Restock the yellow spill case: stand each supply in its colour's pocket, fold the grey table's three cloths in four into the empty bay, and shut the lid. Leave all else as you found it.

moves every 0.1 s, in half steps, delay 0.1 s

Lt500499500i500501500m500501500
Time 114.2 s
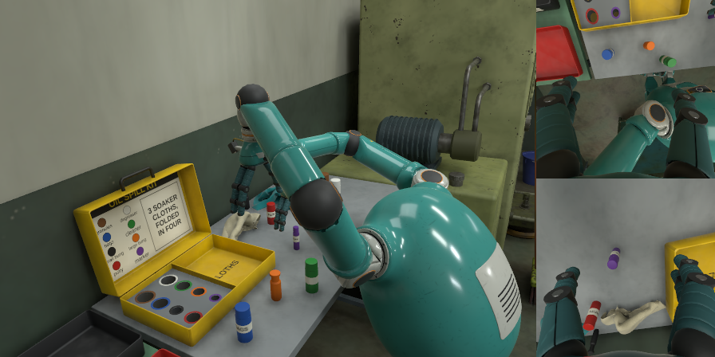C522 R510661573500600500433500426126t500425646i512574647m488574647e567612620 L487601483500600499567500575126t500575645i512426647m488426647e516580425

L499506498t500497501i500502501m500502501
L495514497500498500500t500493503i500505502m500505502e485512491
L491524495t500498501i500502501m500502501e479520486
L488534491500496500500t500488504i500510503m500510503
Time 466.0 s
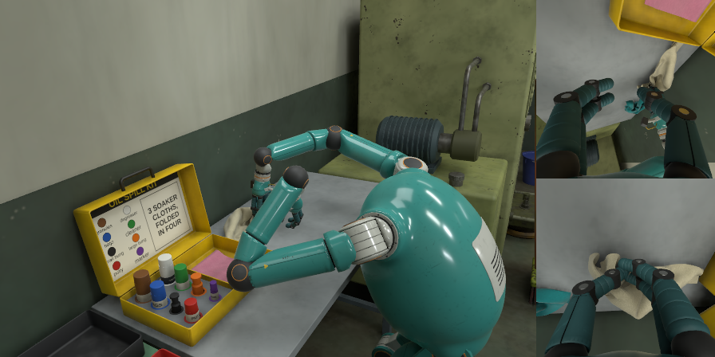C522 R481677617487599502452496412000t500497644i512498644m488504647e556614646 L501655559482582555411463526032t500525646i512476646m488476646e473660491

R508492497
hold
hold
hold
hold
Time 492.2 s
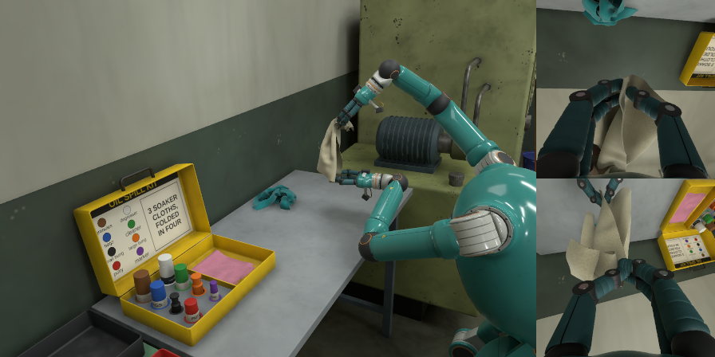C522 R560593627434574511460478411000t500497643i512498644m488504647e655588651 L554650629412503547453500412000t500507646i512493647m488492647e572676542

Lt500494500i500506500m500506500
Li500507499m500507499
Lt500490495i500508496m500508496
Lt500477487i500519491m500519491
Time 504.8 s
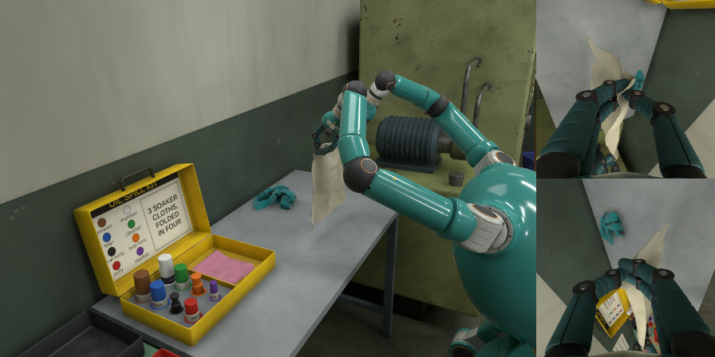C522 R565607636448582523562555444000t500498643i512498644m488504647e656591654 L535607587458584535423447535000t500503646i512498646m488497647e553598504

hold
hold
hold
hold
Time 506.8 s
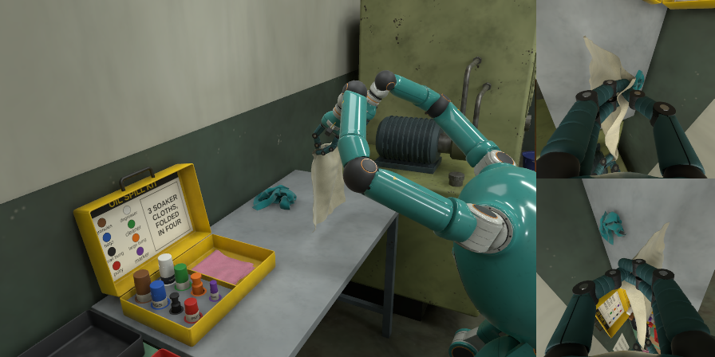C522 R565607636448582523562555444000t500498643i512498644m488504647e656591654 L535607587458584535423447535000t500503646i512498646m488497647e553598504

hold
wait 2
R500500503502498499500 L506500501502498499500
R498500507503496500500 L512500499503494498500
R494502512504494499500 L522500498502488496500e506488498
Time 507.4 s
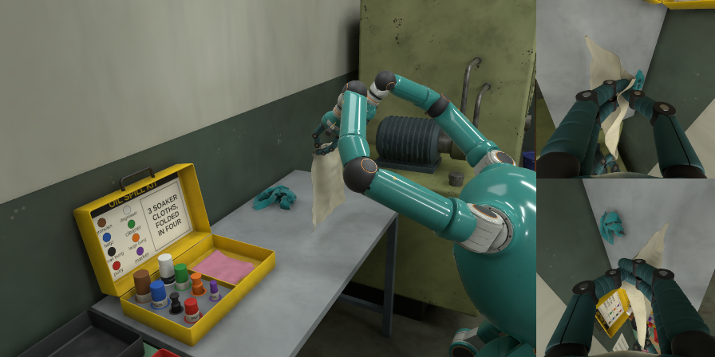C522 R565607636447582523563556445000t500498643i512498644m488504647e656591654 L536607587458584535422447533000t500502646i512498646m488497647e553598504

R494502515508492497500 L530502496505482493500e511478494
R494502518508492497500 L536502497507480492500e510480497
R492502519508492497500 L536502497505480491500e508488504
R492502519508490497500 L537502499505480491500e511482504
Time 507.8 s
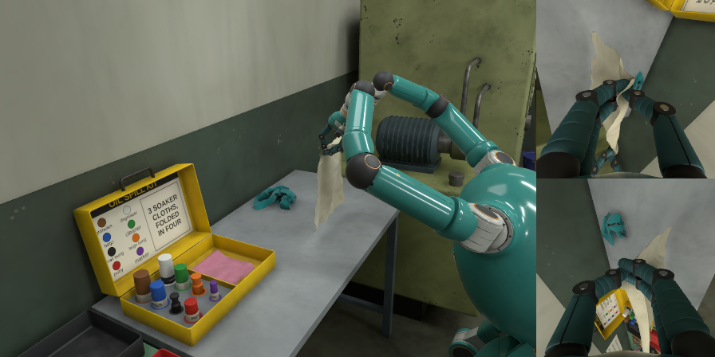C522 R564607640448582524566557451000t500498643i512498644m488504647e655592654 L542607586458585533416450521000t500502645i512497646m488498647e555594504

R491504517508490497500 L536504500504478492500e514478502
R491502517509490498500 L537502501507478492500e512480506
R491502515509490498500 L540502502507480492500e510486510
R490502513508490497500 L539502505505480491500
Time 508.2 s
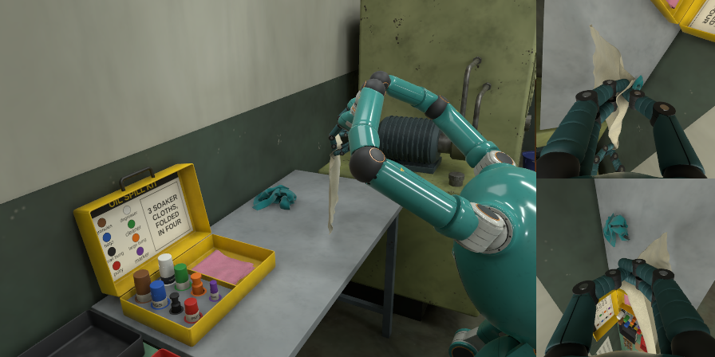C522 R561608644448581526572558461000t500498643i512498644m488504647e655592654 L551607586458586529411455502000t500502645i512497646m488498647e557590505

R490504513509490495500 L539504505505480491500
R489502511509492498500 L539502505505478491500
R489502509508492497500 L541502506505478491500
R489502509508490497500 L540502509507480492500
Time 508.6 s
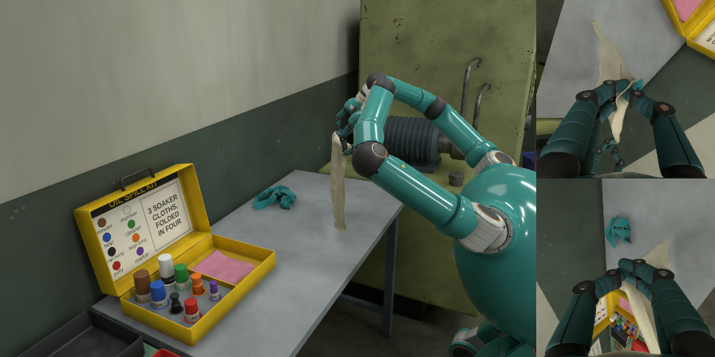C522 R559608646448581527575558469000t500498643i512498644m488504647e653593654 L559608587459587527409461488000t500502645i512498646m488498647e560588509

R489502509508490497500 L539502510507480492500
R489502509509490498500 L539502510505478491500
R491502507510490497500 L541500511505478491500
R489502506509492495500 L540502512505480491500
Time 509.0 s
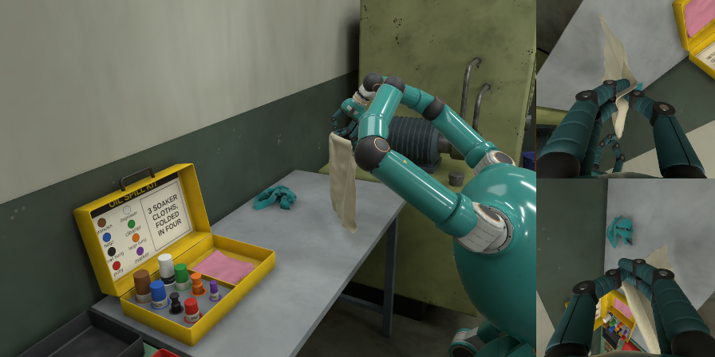C522 R557609648448581528579558479000t500498643i512498644m488504647e651593653 L568609589460589524410468471000t500502645i512498646m488500646e562586514

R488502504508492497500 L540502512505480491500
R488504504508490497500t500526482 L538502513507478492500
R489504506508490497500 L540502515507478492500
R490504503509492498500 L539502517507480492500e522486521
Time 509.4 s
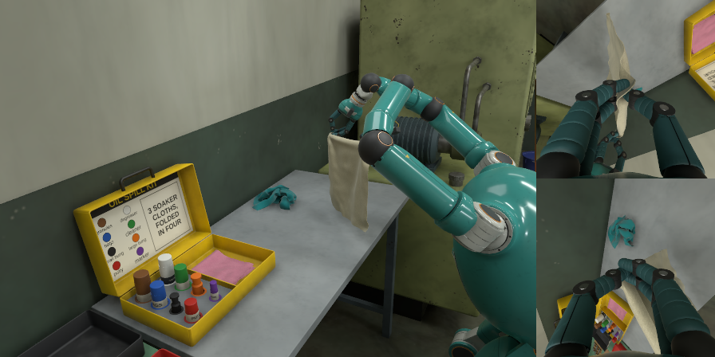C522 R554609648449581528582556488000t500498643i512498644m488504647e649593652 L577609593462590522414475456000t500502645i512497646m488499646e566584520

R490504500509492498500 L539502517507480492500
R490504500510492497500 L539500517507480492500
R490504500509492495500 L539502520505480491500
R492504499508492497500 L537500521507480492500
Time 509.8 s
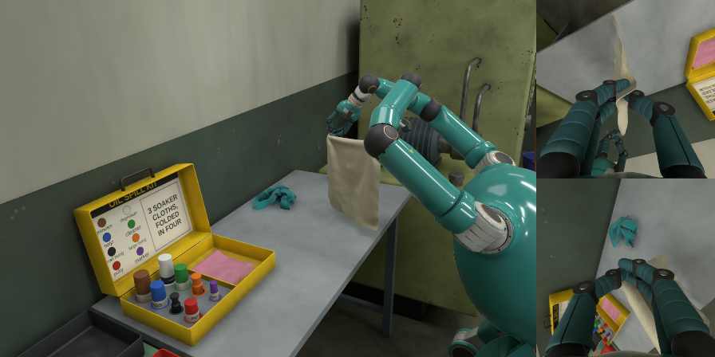C522 R552610647449580530584554499000t500498643i512498644m488504647e647593651 L586610598465592520422483440000t500501645i512498646m488499646e571582526

R493504498509492498500 L537500521507480492500
R492504496509492498500 L539500523507480492500
R493504495509492498500 L537500524507480492500
R493504495509492498500e496494495 L535502526508480491500
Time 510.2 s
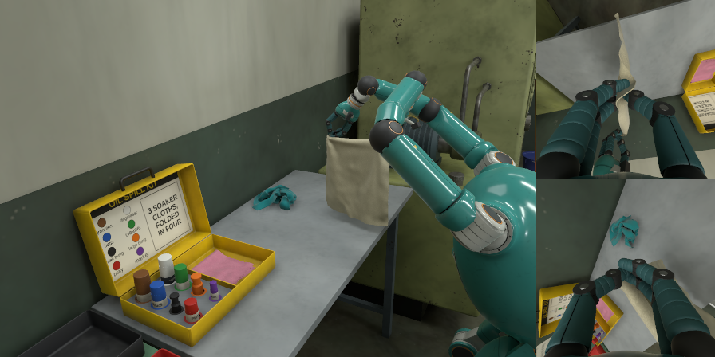C522 R552610646448580531585552508000t500498643i512498644m488504647e647593651 L593610603467593518432490427000t500501645i512497646m488498647e577581532

R492504493509492498500e498492494 L535500526508480491500
R494504492508492497500 L535500526507480492500
R495504494508492497500 L534500524507482492500
R495504497507494499500 L526500517505488493500
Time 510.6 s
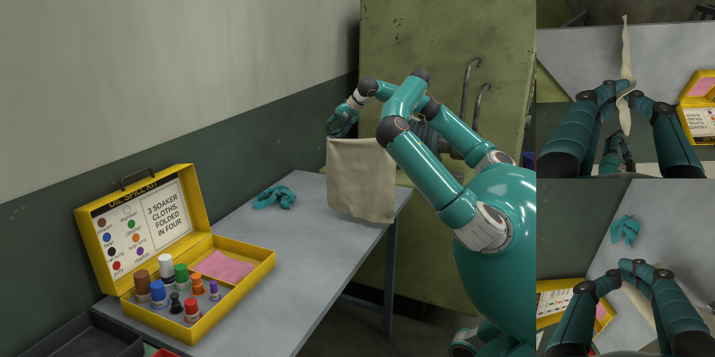C522 R551611644448579532586549516000t500498643i512498644m488504647e646592650 L599611608469594518443497418000t500501645i512498646m488499647e582581538

R493502498 L519498511503492498500
R494502502503500500500 L514498504
L510498500502500499500
hold
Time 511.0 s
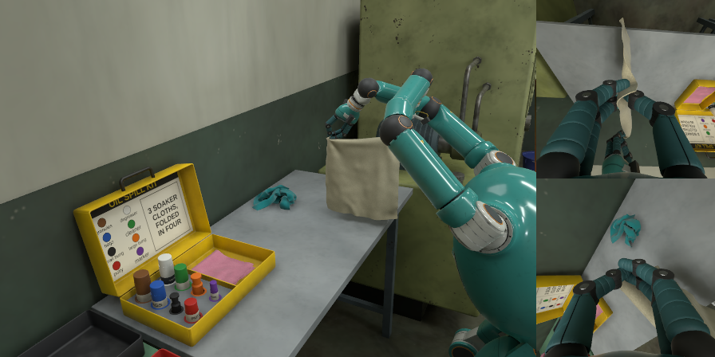C522 R551611643448579533585548520000t500498643i512498644m488504647e646592649 L601611611470594517448499415000t500501645i512498646m488498647e584581539

hold
hold
hold
hold
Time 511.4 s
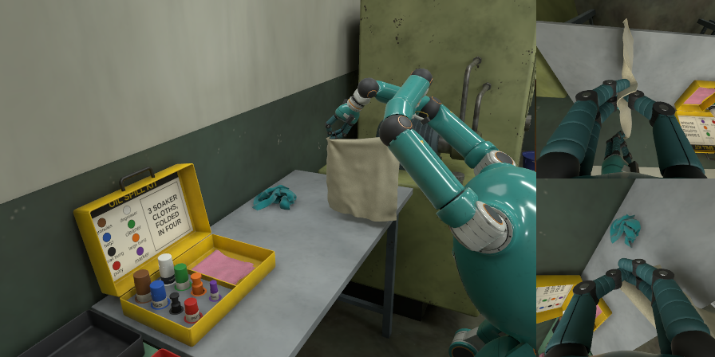C522 R551611643448579533585548520000t500498643i512498644m488504647e646592649 L601611611471594518448500414000t500501645i512498646m488498647e584581539

hold
hold
hold
hold
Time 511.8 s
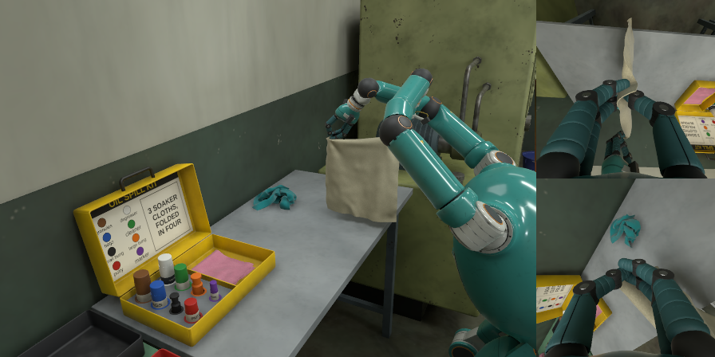C522 R551611643448579533585548520000t500498643i512498644m488504647e646592649 L601611611471594518448500414000t500501645i512498646m488498647e584581539

hold
hold
hold
hold
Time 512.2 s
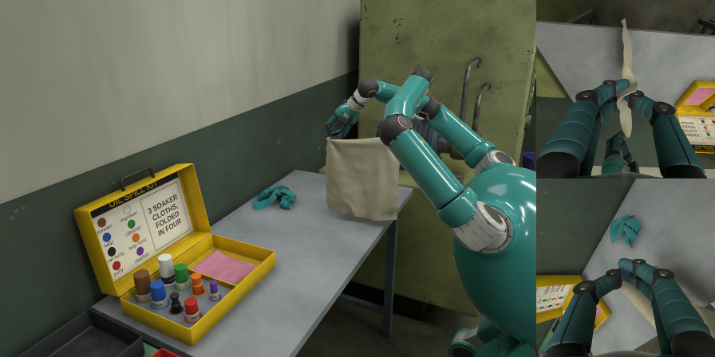C522 R551611643448579533585548520000t500498643i512498644m488504647e646592649 L601611611471594518448500414000t500501645i512498646m488498647e584581539

hold
hold
hold
hold
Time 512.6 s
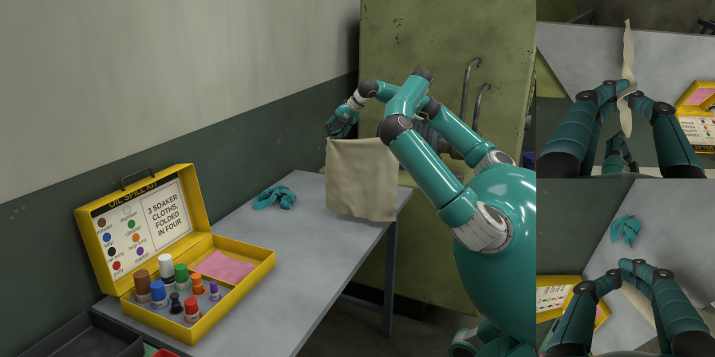C522 R551611643448579533585548520000t500498643i512498644m488504646e646592649 L601611611471594518448500414000t500501645i512498646m488498647e584581539

hold
hold
Rm500474485
hold
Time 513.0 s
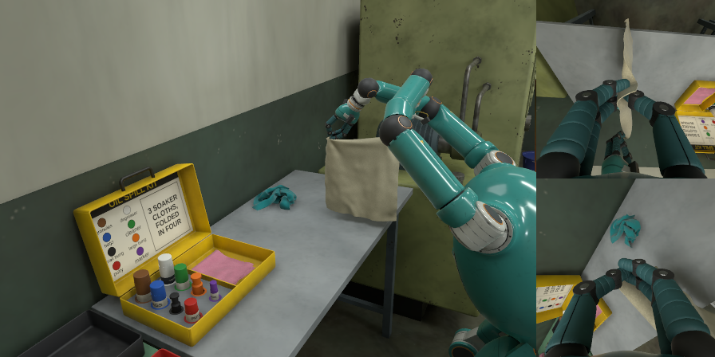C522 R551611643448579533585548520000t500498643i512498644m488504646e646592649 L601611611471594518448500414000t500501645i512498646m488498647e584581539

hold
hold
R494506499 L506502495
R495512491 L504506489
R496522482501500502500 L499516480e484498482
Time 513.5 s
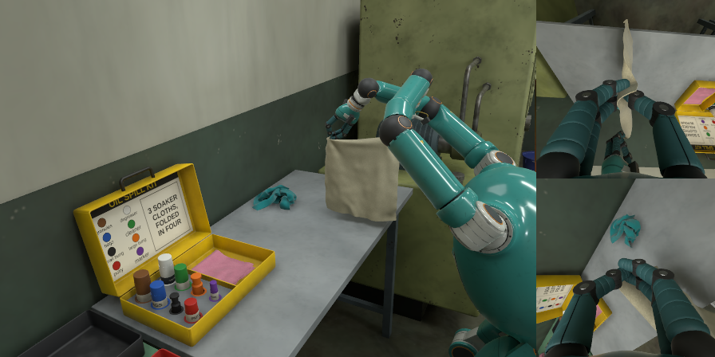C522 R551611642448579533585548520000t500498643i512498644m488504646e646592649 L601612610471594518448500414000t500501645i512498646m488498647e583581539

R494528477503498500500 L497524474
R492532471502498499500 L494530469500502500500
R488534469502498499500 L491532469
R484536470 L485530468
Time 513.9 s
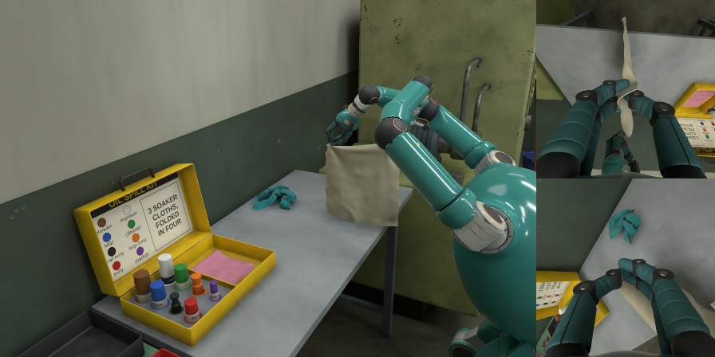C522 R550617636448579532585547522000t500498643i512498644m488503646e644594649 L600618605471594518448500415000t500501645i512498646m488498647e576583534

R482534468 L484530467
R480532468 L483530465
R476532466 L480530465
R472532461502502499500 L476530460502502499500
